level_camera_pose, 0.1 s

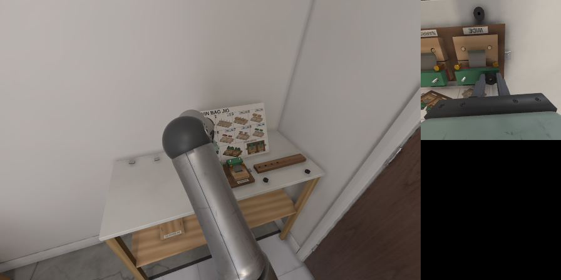R -21 597 603, 0 100 0, -94 0 -34, 24. Base. Camera 677, 0 59 81, 100 0 0
R495649401500600500406500466024 B500500500

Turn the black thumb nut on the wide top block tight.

R495649401500600500406500466020
